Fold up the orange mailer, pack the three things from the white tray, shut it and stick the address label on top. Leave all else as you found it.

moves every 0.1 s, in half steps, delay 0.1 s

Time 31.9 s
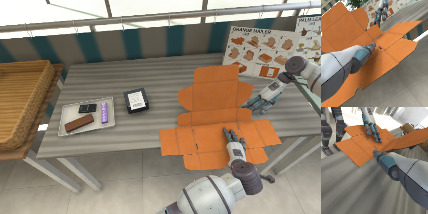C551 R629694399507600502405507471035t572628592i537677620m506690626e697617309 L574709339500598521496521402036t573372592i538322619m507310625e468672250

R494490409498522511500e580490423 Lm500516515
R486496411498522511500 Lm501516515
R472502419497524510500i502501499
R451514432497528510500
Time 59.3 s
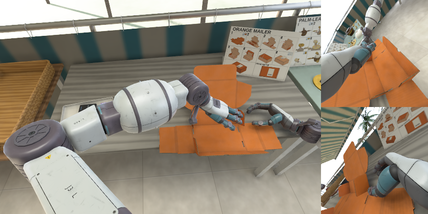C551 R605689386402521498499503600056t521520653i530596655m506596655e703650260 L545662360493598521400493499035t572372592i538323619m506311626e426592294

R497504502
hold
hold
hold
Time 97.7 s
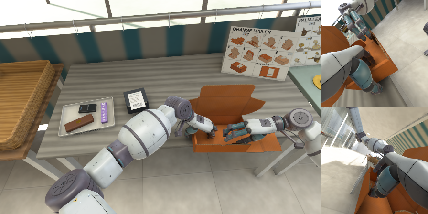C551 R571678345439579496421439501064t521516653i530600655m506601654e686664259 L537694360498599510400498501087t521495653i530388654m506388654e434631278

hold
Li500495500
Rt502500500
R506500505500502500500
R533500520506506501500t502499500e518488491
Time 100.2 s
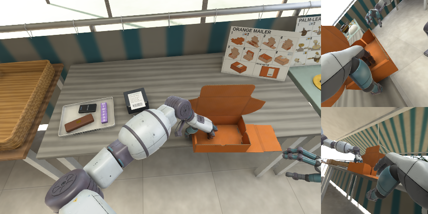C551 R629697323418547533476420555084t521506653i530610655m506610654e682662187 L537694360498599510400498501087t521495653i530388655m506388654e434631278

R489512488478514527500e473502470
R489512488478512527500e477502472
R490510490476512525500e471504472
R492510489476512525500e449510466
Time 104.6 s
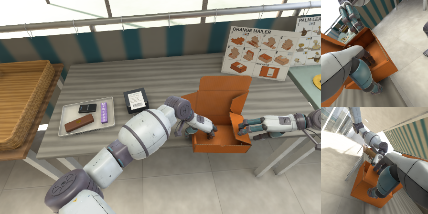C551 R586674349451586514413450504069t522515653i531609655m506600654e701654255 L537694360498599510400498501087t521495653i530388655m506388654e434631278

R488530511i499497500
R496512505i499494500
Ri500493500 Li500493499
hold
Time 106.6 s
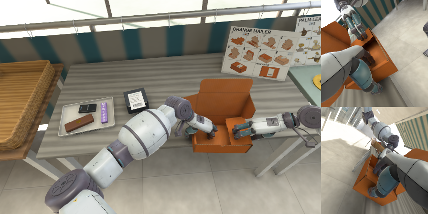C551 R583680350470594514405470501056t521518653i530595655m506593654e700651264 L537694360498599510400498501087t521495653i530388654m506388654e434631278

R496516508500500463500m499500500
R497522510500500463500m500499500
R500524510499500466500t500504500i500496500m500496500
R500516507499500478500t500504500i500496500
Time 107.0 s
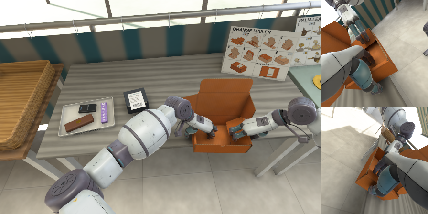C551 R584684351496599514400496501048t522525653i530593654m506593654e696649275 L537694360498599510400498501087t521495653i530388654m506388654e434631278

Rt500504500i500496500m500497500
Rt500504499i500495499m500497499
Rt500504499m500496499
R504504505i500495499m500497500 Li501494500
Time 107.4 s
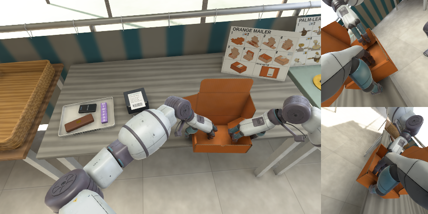C551 R584685351500599514400500501042t522528653i530590654m506589654e695649277 L537694360498599510400498501087t521495653i530387654m506388654e434631278

R504516512494500499500i500496500
R506526518489500498500t500504499m500498500 Li501495500
R506526518490500500500t500504500i500497500m500498500
R505518514493500500500i500497500m500498500
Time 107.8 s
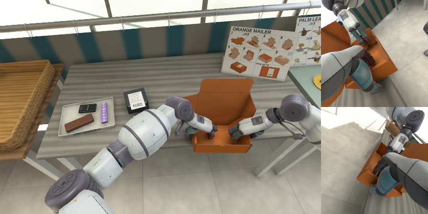C551 R585689353500600508400500501036t522531652i530587654m506587654e693650278 L537694360498599510400498501087t521495653i530387655m506388654e434631278

R506512508t500503500i500497500m500498500 Li500496500
Rt500504500i500496500m500497500
R505504504t500505499i500495499m500497500
R506504505t500505499i500495499m500496500
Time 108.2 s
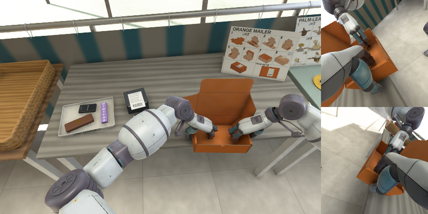C551 R586690354500600507400500501030t522534653i530585654m506584654e693650279 L537694360498599510400498501087t521495653i530387655m506388654e434631278

R506504505497500500500t500506499i500494499m500496499 Li501496499
R504504505t500506499i499494499m500496499 Li501497499
R504504505t500506499i499494499m500496499
R505504504t500506499i500493499m500496499
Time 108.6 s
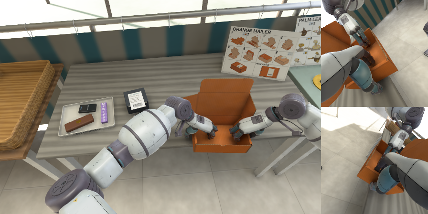C551 R587690354500600506400500501023t523538652i530582654m506581654e693649279 L537694360498599510400498501087t521495653i530387654m506388654e434631278

R506504505t500507498i500492498m500495499 Li500497501
R506506505t500508498i500491498m500494499 Li500498501
R506506505t500509498i500490498
Rt500510497m500494498 Li501499500
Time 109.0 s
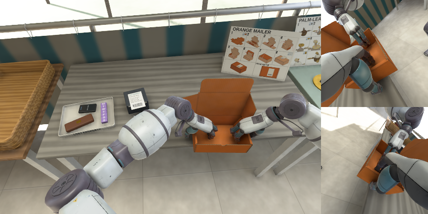C551 R587690355500600506400500500021t523539652i530581654m506581654e693649279 L537694360498599510400498501088t521495653i529386654m506388654e434631278

R505508504t500511497i499490497 Li501500500
Rt500512497i499489497m500493498
Rt500512497 Li501501501
Rt500513496i500488496 Li502502501
Rt500514495m501492497
Li502502500
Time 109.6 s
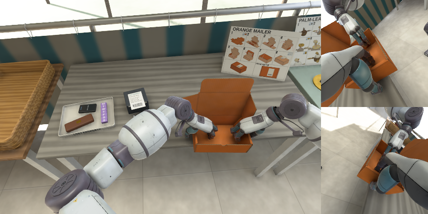C551 R588690355500600506400500500021t522540652i530581654m506580654e694649279 L538694360498599511400498501088t521495653i530386655m506388654e434631278

Rt501516495i500486496 Li501503500
hold
Rt501517495i499485496m500491497 Li501503501
Li501503501
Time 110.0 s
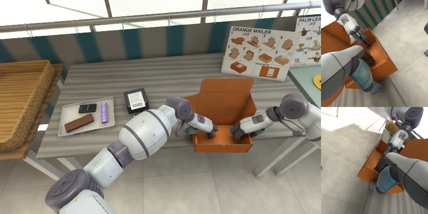C551 R588690355500600506400499500020t522540652i530580654m506580654e694649279 L538694360498599511400498501088t521495653i530387654m506388654e435631278

Rt501519494i499484495 Li501504501
hold
Rt501520493i500485495m501491496
Rt501521493i500484495m501491497
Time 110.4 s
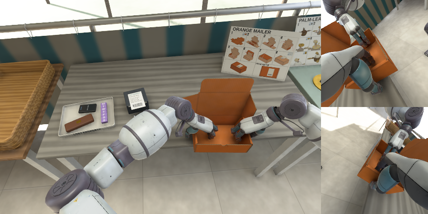C551 R588690355500600506400500501014t522542651i529577653m506577653e694649279 L538694360498599511400498501087t521495653i530388655m506388654e435631279

Rt501521492m500491497 Li502504501
Rt501521493i500486496
Rt501522492i500487496m500494498
Rt502522492i500488496m500495499
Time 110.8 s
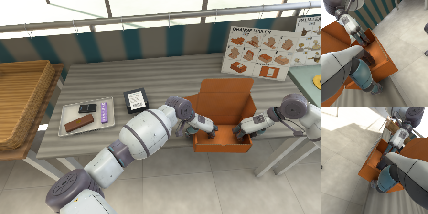C551 R589691355500600506400500501004t522547650i530571652m506571652e694649278 L538694360498599511400498501087t521495653i530389655m506388654e435631279

R494504502499500498500t502523491i499486495m500493498 Li501503500
R492508503499500496500t502525490i499485494m500492497
R492514503500500493500t502526489i499484494m501492497
R492518503498500491500t502528489m501492497
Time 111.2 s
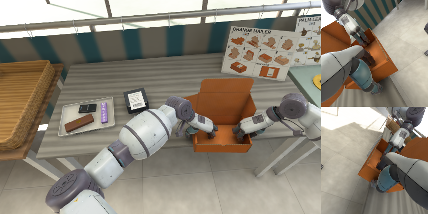C551 R589691355503600506400503501003t522546651i530570652m506570652e693649280 L538694360498599511400498500087t521495653i530388654m506388654e435631279

R492524503498500491500t502529488
R494528502500500490500t504530487i500483493
R494530502498500491500
hold
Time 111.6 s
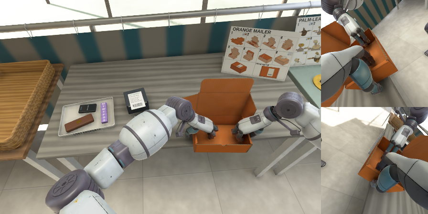C551 R588691355509599506400509501003t523546651i531569652m506569652e692649282 L538694360498599511400498500087t521495653i529388654m506388654e435631278

hold
R496530501499498498500
Rt502519493i499490496m500496498
R496526501t500503499i500498500m500499500
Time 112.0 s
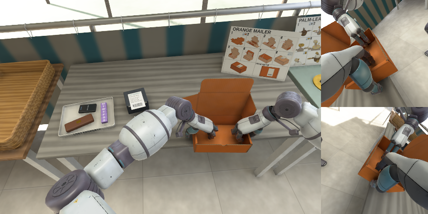C551 R588691355510599506401510501003t523545651i531568652m506569651e691649283 L538694360498599511400498500087t521495653i529388654m506388654e435631278

Rt500500499i500501500m500501500
R496518501t500501499 Li502504501
R496502501t500501500i500502500m500502500
R496498501501500502500t500501500
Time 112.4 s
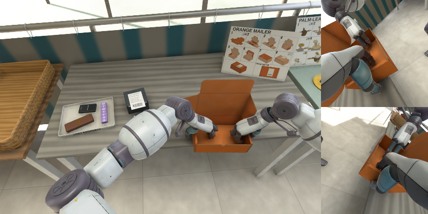C551 R588694355511599505401511501008t522541652i531570652m506570651e691649282 L538694360498599511400498500087t521495653i530388655m506388654e434631278

R497494502501500504500t501499500i500505501m500505501
R498488501502500506500t501499499i500504500
R500476500503500508500i500502500m500503500
R502460499503500510500t500500499 Li501505501
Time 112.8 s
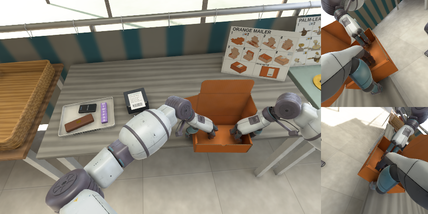C551 R587690355506600507400506501015t523539651i531574653m506574652e692649281 L538694360498599511400498501087t521495653i530388655m506388654e434631278

R502444503503500510500
R502434506500500507500
R504434509496500505500t500501500
R511448512
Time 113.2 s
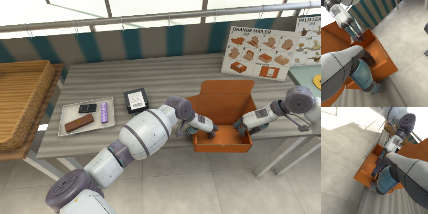C551 R588676356500600508400500501015t523539651i531574653m506575652e695645283 L538694360498599511400498501087t521495653i530388655m506388654e435631279

R522468513496500501500t499500501i500501501m500502501 Li500505500
R531486512t499498501i499504501m500504501
R528496511497500500500t499497502i499505501m500504502
R515502506t499497501i499504501m500503502
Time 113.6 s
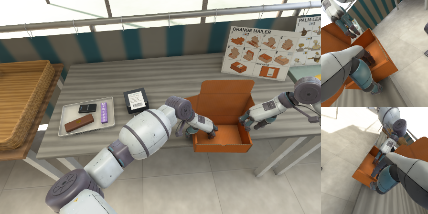C551 R594672358500600506400500501020t522538652i530577654m506578653e698642283 L538694360498599511400498501087t521495653i530389654m506388654e435631279

Rt499498501i500503501m500502501
hold
Ri500501500
hold
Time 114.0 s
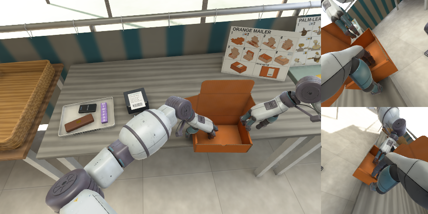C551 R594672358500600506400500501025t521535653i530580654m506580654e698642283 L538694360498599511400498501087t521495653i530388654m506388654e435631279

hold
R500506497
R500510493498502501500
R498514494498504501500 Li501505501
R499516498
R500518500
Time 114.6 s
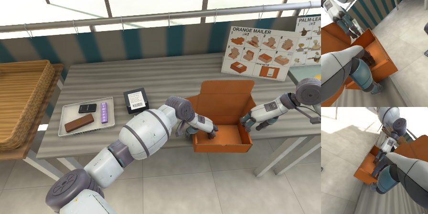C551 R594673357499600505400499503024t521535653i530580654m506580654e699642282 L538694360498599511400498501087t521495653i530388655m506388654e435631279

R500524500499500498500
R501528502i500502501
R503530500
R504530502i500503502
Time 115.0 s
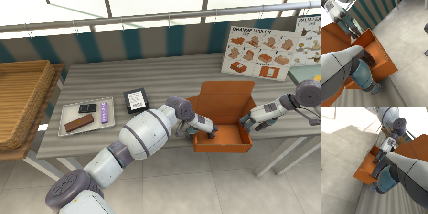C551 R593674357498600506400498503023t521535653i530578653m506580654e699643281 L538694360498599511400498500087t521495653i529388655m506388654e435631278

R504530502i500504502
Ri500505502
Li502506500
Ri501506502
Ri501507502
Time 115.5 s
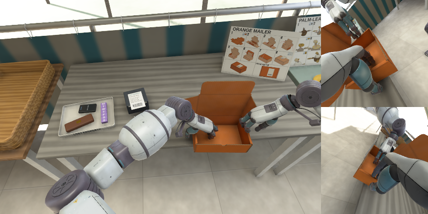C551 R593674357497600505400497503023t521535653i529578654m506580654e699643281 L538694360498599511400498500087t521495653i529388654m506388654e435631278

Ri501507503 Li502506501
Ri501507503
Rt500499500i501509503m500502501 L496516501
R504520502t500495500i501514502m500505500 L495498504
R501506502500500493500t500492500i501519502m500508500 L498478507500502507500i502506501
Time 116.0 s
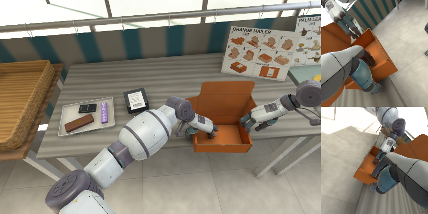C551 R594673357498600505400497503027t521534653i530580655m506582655e699643281 L538693360497599510400497500086t521495653i530390655m506388654e435631279

R498498501505500494500t500490500i501523501m500510500 L496472511505502504500
R493490500512500496500t500489500i500514499m500511500 L491480512508500501500i499497500
R490492500520500497500i499501499 L486494508510500500500i499495499
R486502498529500498500i499496499 L486500508510502500500
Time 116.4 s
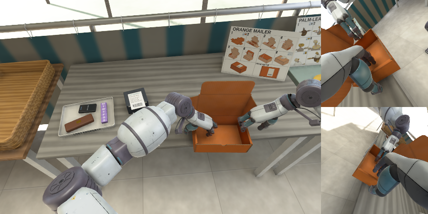C551 R593672357500599513400500503056t521521653i530601655m506595654e700643280 L536689362496599516400496501086t521495653i531391655m506388654e433629278

R486514501532500499500i500495499 L487502510512502499500i499498500
R487520502532500499500 L487502510510502497500
R488526507529498498500i500499500 L487504510510502497500
R490532510524498499500 L487504510510500497500
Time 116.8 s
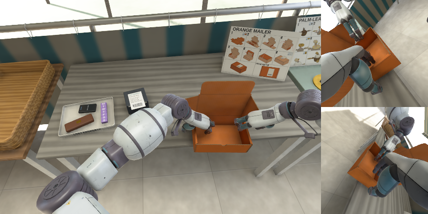C551 R590675359501593536400500503056t521520653i530596654m506596654e701645274 L533689365498597524400498502087t521495653i530389655m506388654e431628275

R492540513523500500500 L487504510510500497500
R495546516523500500500 L486502511509502498500
R496548518520500500500 L486502511509502498500
R496548521519500498500 L488504514509500498500
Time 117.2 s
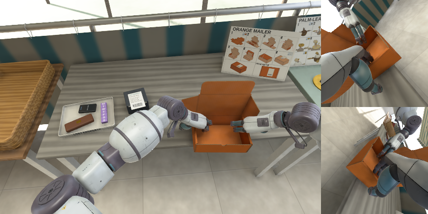C551 R588684364501586550400500503056t521520653i530596655m506596654e700649268 L530689368500595531400499503087t521495653i530389655m506388654e429628273

R496540525514500499500 L492504523507500500500
R498526531510500500500 L495502534504500499500
R498514541506498501500 L497502550502496499500
R496506555501496502500e480502533 L494504562500494500500
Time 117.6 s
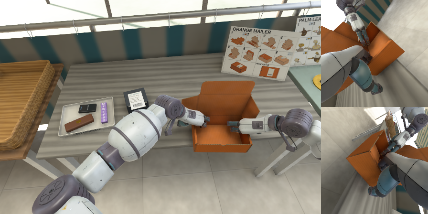C551 R588689371501582557400500502056t521520653i530596655m506596654e697652269 L529689375500594534400500501087t521495653i530389655m506388654e431629275

R495502566500494500500 L492502569500492500500
R492502573500494500500 L488502571500490500500
R491502574500492500500 L490502570500490500500
R492502573500492500500 L491500564500492500500e526496538
